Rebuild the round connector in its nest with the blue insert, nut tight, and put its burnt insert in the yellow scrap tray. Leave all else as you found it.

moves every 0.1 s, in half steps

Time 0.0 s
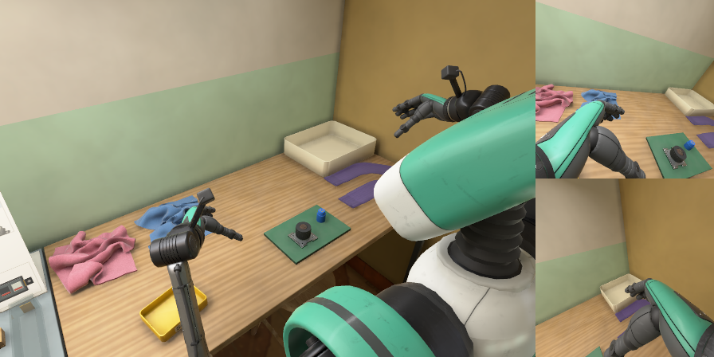C534 R584589448433568532529484594096t515488623i521606624m504606625r487607622l472604602e659628390 L468631393559563551564501423096t515512623i521394624m504394625r487393622l472396602e479661294

hold
B503497500
B511491500
B520484500
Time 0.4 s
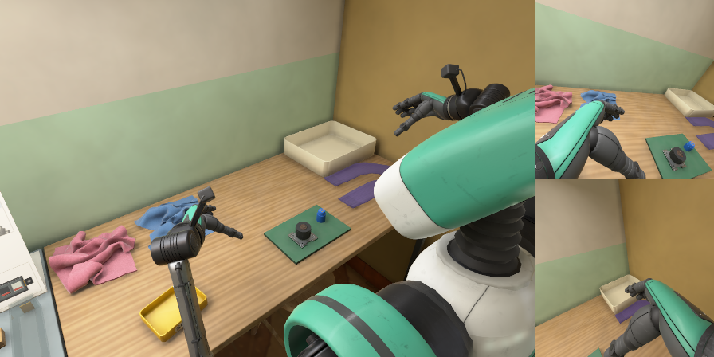C534 R584588449433567532529483594096t515488623i521606624m504606625r487607622l472604602e660628392 L469630395559562551564502423096t515512623i521394624m504394625r487393622l472396602e479661296

B525480500
B524482500
B516488500
R499494490
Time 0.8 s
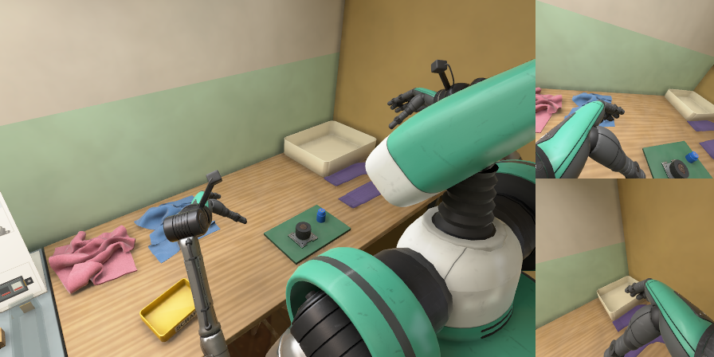C534 R585590463433568531529485595096t515488623i521606624m504606625r487607622l472604602e661628403 L470631408559563550564501423096t515512623i521394624m504394625r487393622l472396602e480661307

hold
hold
hold
hold
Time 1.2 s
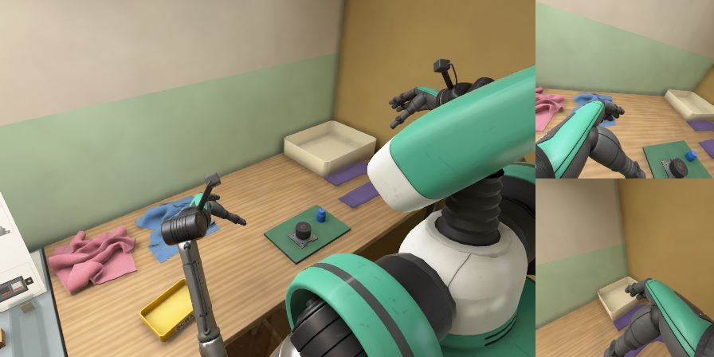C534 R585589461433567532529484594096t515488623i521606624m504606625r487607622l472604602e661628403 L470631406559563551564501423096t515512623i521394624m504394625r487393622l472396602e480661307

hold
hold
hold
hold
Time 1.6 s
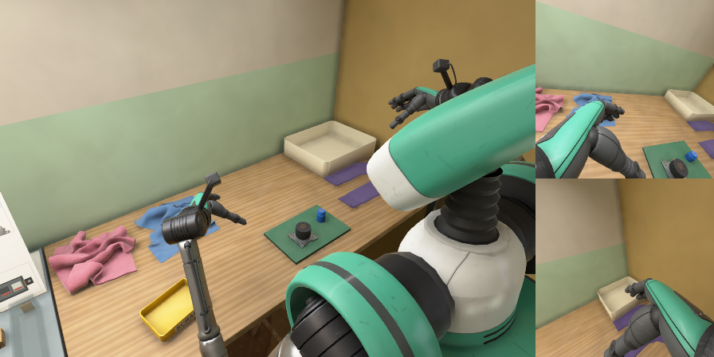C534 R585589461433567532529484594096t515488623i521606624m504606625r487607622l472604602e661628403 L470631406559563551564501423096t515512623i521394624m504394625r487393622l472396602e480661307

hold
hold
Rr500499500
Ri501500500m501500500r500480501l501492504
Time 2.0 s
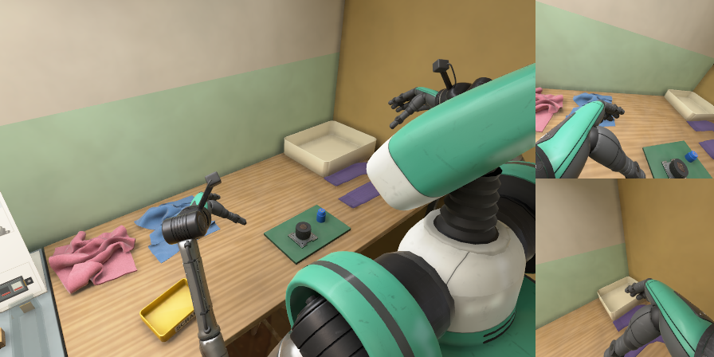C534 R585589461433568532529484594096t515488623i521606624m504606625r487605622l472604602e661628403 L470631407559563551564501423096t515512623i521394624m504394625r487393622l472396602e480661307

Ri502500500m502500500r501448487l503463506
Ri502500500r502438457l507439486
Rr502459447l506447460
Rr502486461l505474456
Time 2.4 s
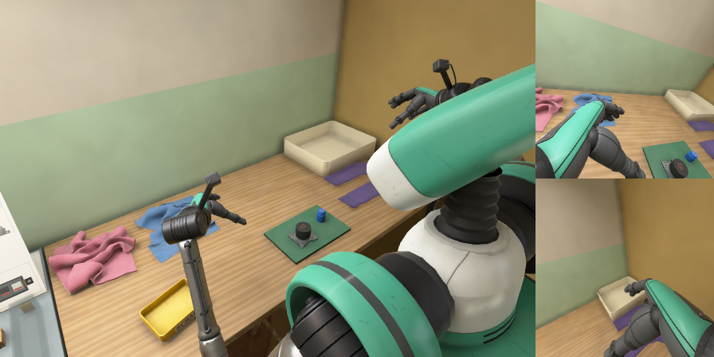C534 R585589461433568532529484594096t515488623i523606624m506606625r489540575l479539579e661628403 L470631407559563551564501423096t515512623i521394624m504394625r487393622l472396602e480661307

Rr501499488l501496474
Rr500500498l500500492
Rr500500498l500500498
Rr500500498l500500498 Lr500502500
Rr500500498 Li501500500m501500500r500520501l501508504
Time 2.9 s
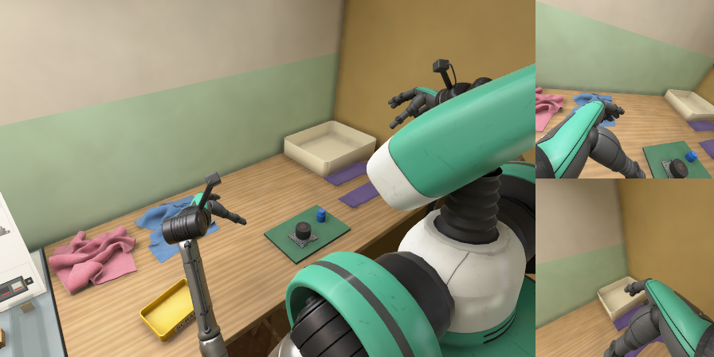C534 R585589461433568532529484594096t515488623i523606624m506606625r490540568l479539562e661628403 L470631407559563551564501423096t515512623i521394624m504394625r487395622l472396602e480661307

Rr500500498l500500498 Li502500500r501551487l503537506
Rl500500498 Li502500500m502500500r502562458l507561486
Lr502542447l506553460
Lr502515463l505526456
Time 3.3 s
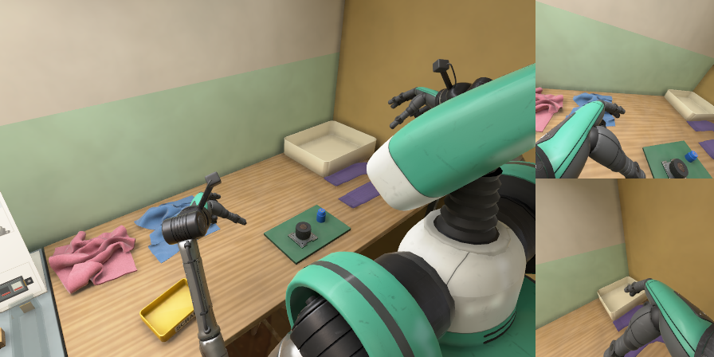C534 R585589461433568532529484594096t515488623i523606624m506606625r490540566l478539560e661628403 L470631407559563551564501423096t515512623i523394624m506394625r489460576l479461579e480661307

Lr501501486l501504474
Ll500500492
Lr500500498l500500498
R496500499499498501500 Lr500500498l500500498
R484502496496494507500 Lr500500498
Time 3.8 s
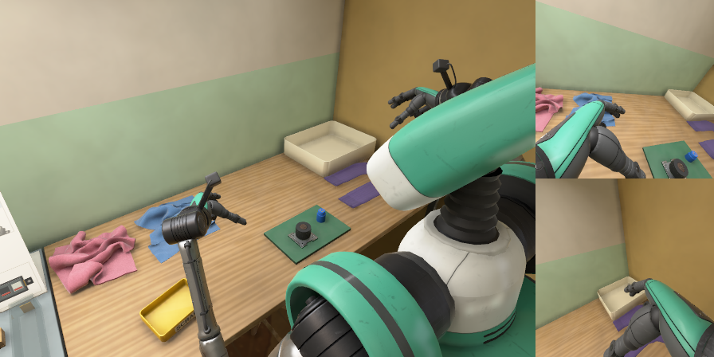C534 R585589461433567531528484595096t515488623i523606624m506606625r490540566l478539560e661628403 L470631407559563551564501423096t515512623i523394624m506394625r490460568l479461563e480661307

R468504490491490511500 Lr500500498l500500498
R451506484487486518500 Ll500500498
R434508478480480525500e497494508
R420510470471474534500e496494507
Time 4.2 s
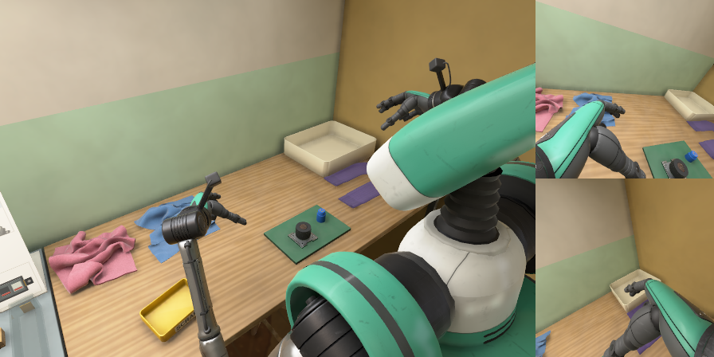C534 R575590457423561519520496598096t515488623i523606624m506606625r490540566l478539560e660628405 L470631407559563551564501423096t515512623i523394624m506394625r490460566l479461560e480661307

R411508458462472541500e493494510 Lr500499500
R404504446452470545500e489496514
R401500437439468549500e487496515
R401494431428470552500e487494515
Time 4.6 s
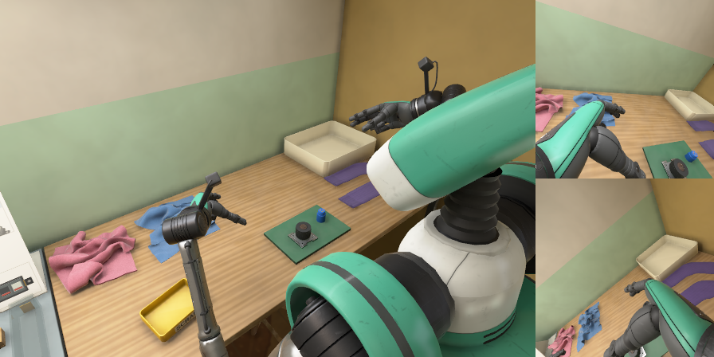C534 R555591446408536485496530595096t515488623i523606624m506606625r490540566l478539560e658626407 L470631407559563551564501423096t515512623i523394624m506394625r490460566l479461560e480661307

R409486430415472553500e487494515
R417480433399474552500e487494515
R425474444385478549500e489490517
R434472461374484543500e489488517
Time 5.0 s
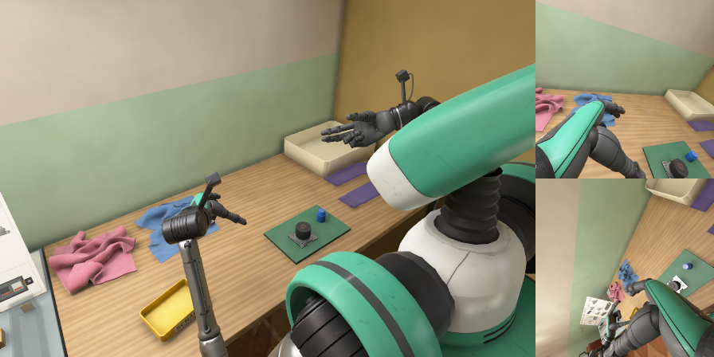C534 R538585432409482462462575554096t515488623i523606624m506606625r490540566l478539560e656624411 L470631407559563551564501423096t515512623i523394624m506394625r490460566l479461560e480660307

R444476483363488537500e487492515
R450486510351492531500e489492514
R454502536344498524500e489490514
R454514556337504520500e487488515
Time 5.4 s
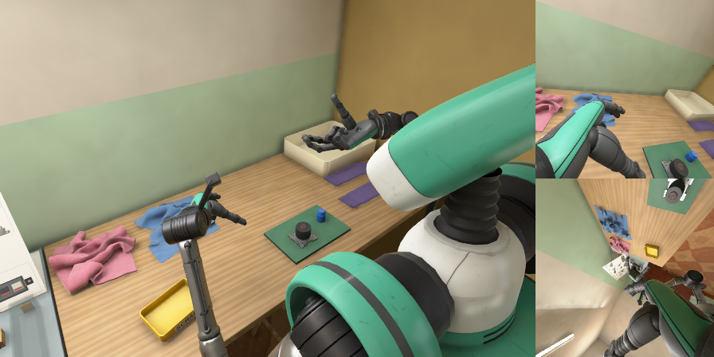C534 R527580434420440500443576469096t515488623i523606624m506606625r490540566l478539560e653622414 L470631407559563551564501423096t515512623i523394624m506394625r490460566l479461560e480661307

R457514559341510519500e483488517
R460516551351512520500e480490520
R464526541361514522500
R466544537366514520500
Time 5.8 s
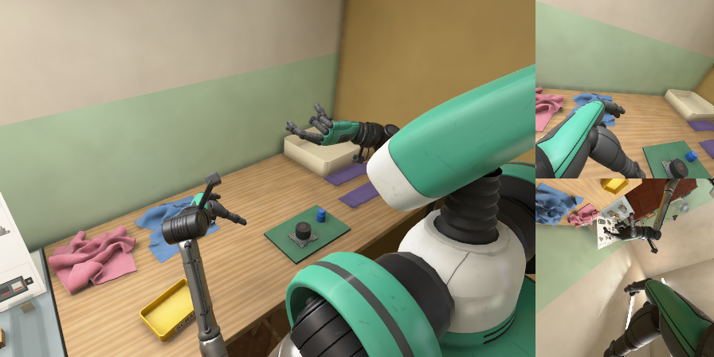C534 R519585447430463562432505426096t515488623i523606624m506606625r490540566l478539560e649620418 L470631407559563551564501423096t515512623i523394624m506394625r490460566l479461560e480661307

R473558532370516519500e479486518
R480572525374520517500e480484517
R489580520384524516500e482482515
R496588516391528515500e482484515
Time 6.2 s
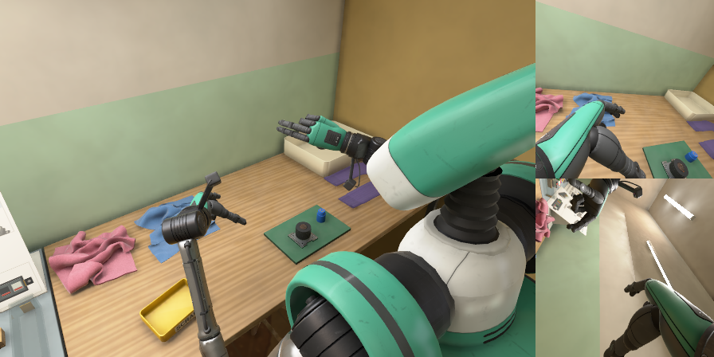C534 R515600454441520578429442460096t515488623i523606624m506606625r490540566l478539560e645617421 L470631407559563551564501423096t515512623i523394624m506394625r490460566l479461560e480660307

R504590510401532513500e484482515
R510590504412534511500e486482514
R517584500424534508500e486482511
R524576499433536507500e487484510
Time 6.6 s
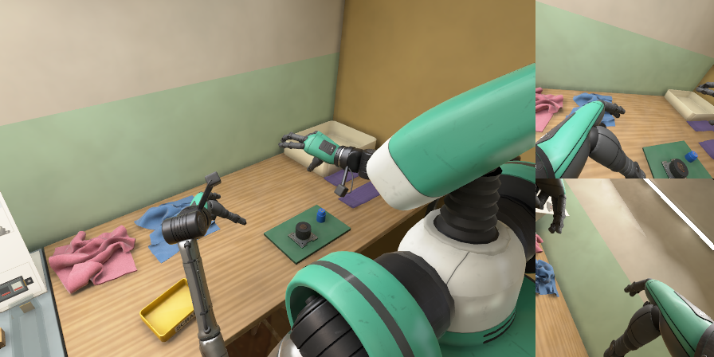C534 R517620455453561563432429518096t515488623i523606624m506606625r490540566l478539560e642614424 L470631407559563551564501423096t515512623i523394624m506394625r490460566l479461560e480660307

R527570496443536505500e490486510
R527560496453532504500e489488508
R524548496463528503500e490488507
R523538497472524500500e491490506
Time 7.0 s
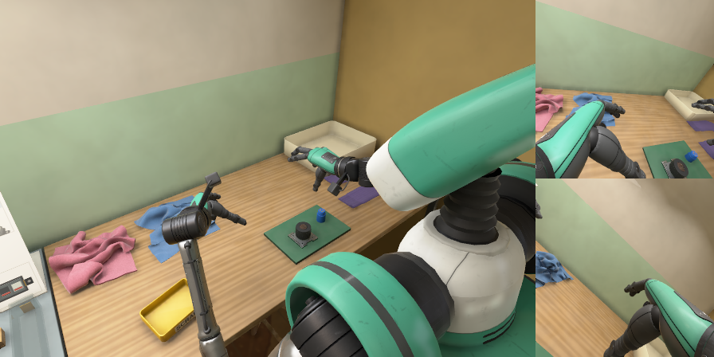C534 R523634453463579548443439556096t515488623i523606624m506606625r490540566l478539560e641611425 L470631407559563551564501423096t515512623i523394624m506394625r490460566l479461560e480661307

R517528497480518500500e493492504
R511518497489512500500e494496503
R507508499494506500500
hold
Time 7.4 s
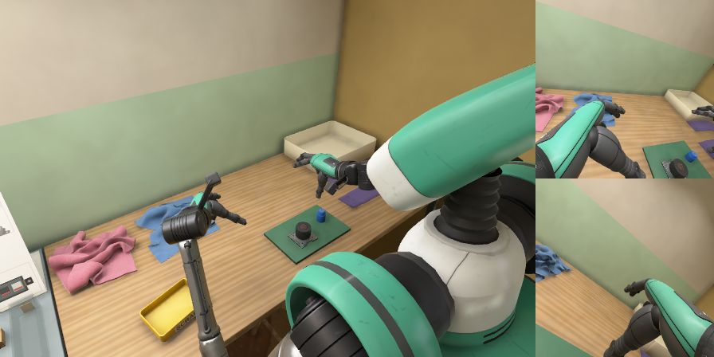C534 R525638453467584543449445567096t515488623i523606624m506606625r490540566l478539560e640610426 L470631407559563551564501423096t515512623i523394624m506394625r490460566l479461560e480661307

hold
hold
R499506493494508497500t500505501i500494501m500495500 L497502500503504509500t500495501i500509501m500506500
R496514484487518496500 L492506500507510521500t500489501i500514501m500511500
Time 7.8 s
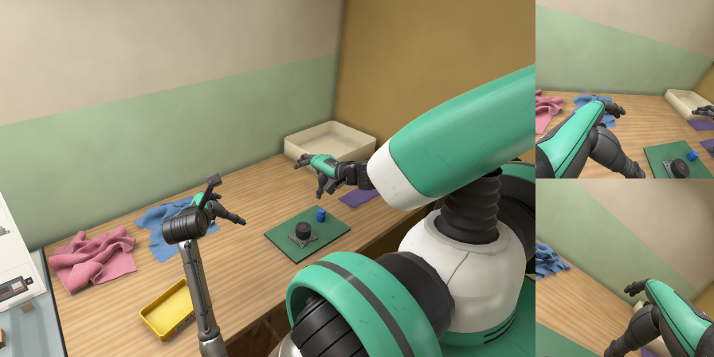C534 R526639452469585542451448570096t515491624i523602625m506604625r490540566l478539560e639610426 L469631407558564550563505422095t515509624i523400625m506397625r490460566l479461560e480661307

R492522477480530494500t500504501m500495500 L486512500510518533500t500489501i501514500m500512500
R490528470475538494500t500505501i500498500m500499500l500500499 L482516498514522543500t500487500i501511500m500512500
R489536463466548491500t500502500i501500500m500498500 L479520498517528554500t500488500i500511500m500512500
R489542457460556488500t500501500e392526513 L475524500519532562500t500488500i500506500m500511500
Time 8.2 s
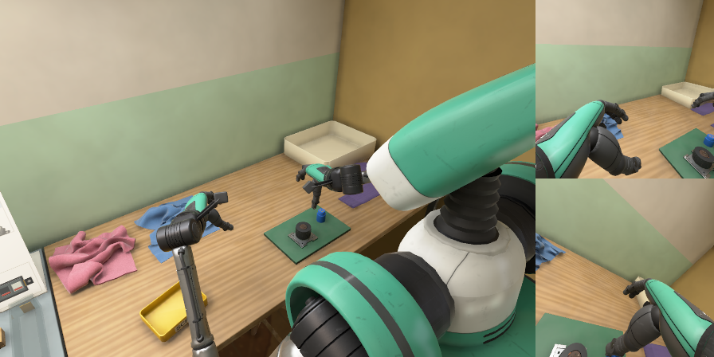C534 R524646445483594530472466590090t515495625i524599625m506600625r490540566l478539559e625615430 L465635406543576549543530415063t515493624i524416625m506413625r490460566l479461560e478660302

R489544455460558488500e390526505 L475526500521534567500t500494500i500504500m500505500
R489540457463556488500 L475528500524534567500t500499500i500501500m500501500
R492538463466548488500e419524492 L479526498521532561500t500490499i499507499m500505499r500500498l500499498
R495530472472540491500e439504495 L482522498517528551500t500499500i500501500m500502500r500500499l500500499
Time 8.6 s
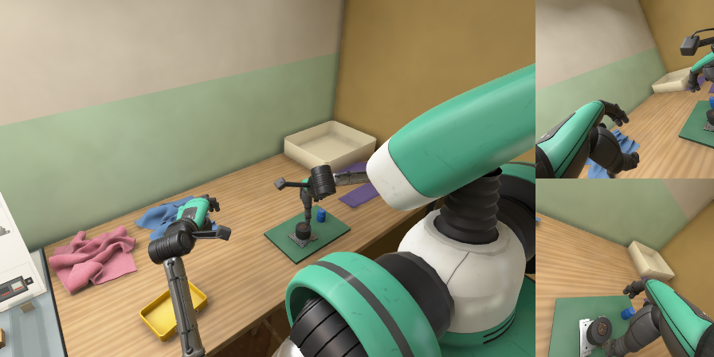C534 R523655436498600508506492600091t515494624i524600625m506600625r490540566l478539559e606620429 L459641407520582553504553416050t515485624i523422625m506419625r490460565l478461559e476658296

R497522480480530494500e460490500 L484516498512522541500t500491499i500504500m500505499
R499514487487520496500e475484503 L487512498510516530500t500503500i500497500m500499500r500500501
R499508493492510497500e487488501 L493506499506508517500i500498500
R500502497 Lm500498501
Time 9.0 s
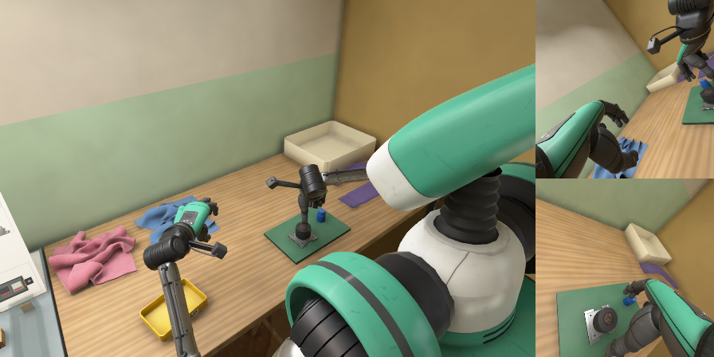C534 R523657434501600500518500598091t515494624i524600625m506600625r490540566l478539559e600618430 L456643406510582556486557419052t515486624i523420625m506419625r490460566l478461559e475657294

L501500501501500501500
L503500500
hold
R500506500t500505500i500495500m500495500
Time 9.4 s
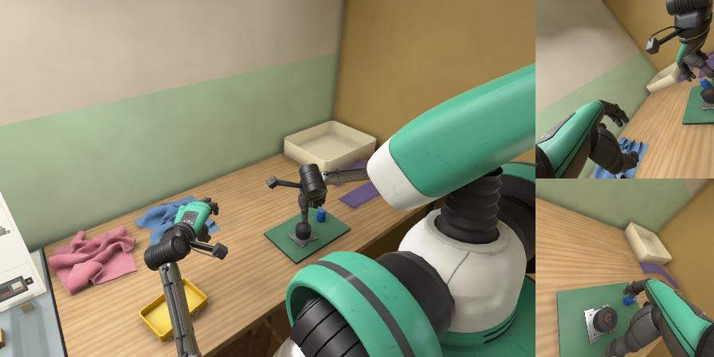C534 R523657434501600500518500598090t515495624i524599625m506599625r490540566l478539559e600618430 L457643407510582557486557419053t515487624i523419625m506419626r490460566l478461559e476657293

R499520501e501490504
R499536501t500505500i500495500m500495500e500484506 L500500500
R497546503501500501500t500505500i500495500m500495500e500484506
R499550501t500505500i500495500m500495500e499496501
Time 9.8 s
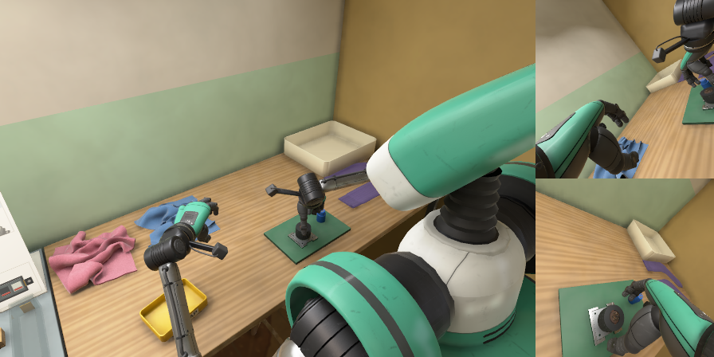C534 R522665434500600500517500598076t515502624i524592625m506592625r490540566l478539559e600616430 L457643407510582557486557419053t515487624i523419625m506419626r490460566l478461559e476657293

R499544501t500505500i500495500m500495500e499506499
R500534500t500505500i500495500m501495500e499510496
R499522499t500504500i500495500m501495500
R500512500t500504500i500495500m500495500
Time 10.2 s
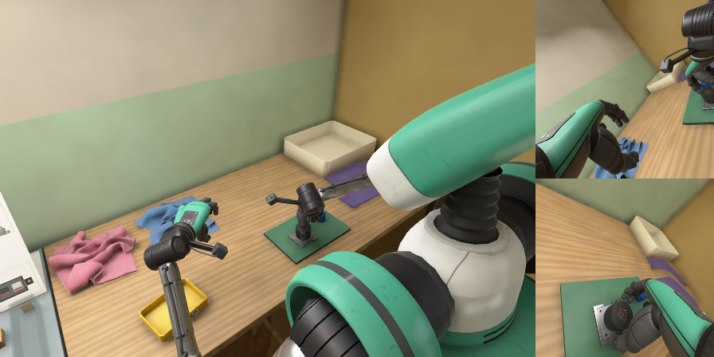C534 R522671434500600500518500598064t515507624i524586625m507586625r490540566l478539559e600617430 L457643407510582557486557419053t515487624i523419625m506419626r490460566l478461559e476657293

Rt500504500i500495500m500495500
Rt500504500i500495500m500495500
Rt500504500i500495500m500495500
Rt500504500i500495500m500495500
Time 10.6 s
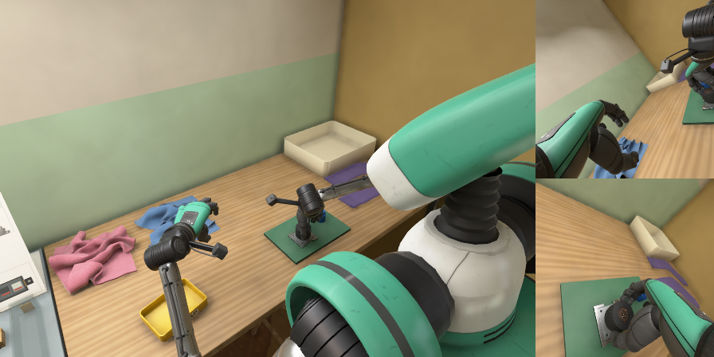C534 R522672434500600500518500598053t515512624i524579625m506580625r490540566l478539559e600618430 L457643407510582557486557419053t515487624i523419625m506419626r490460566l478461559e476657293

Rt500504500i500495500m500495500
Rt500504500i500495500m500495500
R500500500500498500500t500504500i500495500m500495500
Rt500499500i500495500m500495500
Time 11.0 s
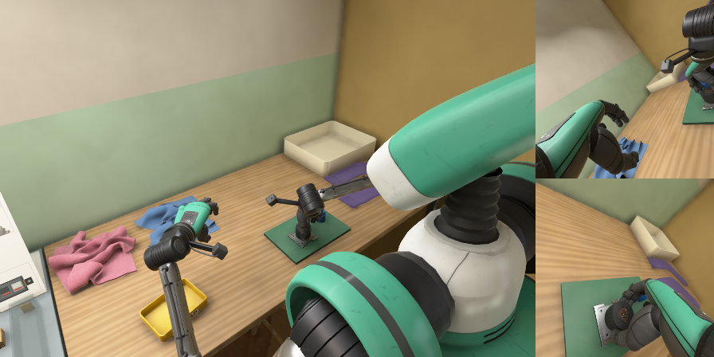C534 R522672434500600500517500599044t515515625i524574625m506574625r490540566l478539559e600618430 L457643407510582557486557419053t515487624i523419625m506419626r490460566l478461559e476657293

Ri500498500m500495500
Ri499500500m500495500
Rt500509499i499495499m500496499
Rt502527495i498487497m499489496r500501498l501501498
Rt504542487i498479494m499481492r500500497
R499502499t504543485i498478493m499480491r500500497l501501497
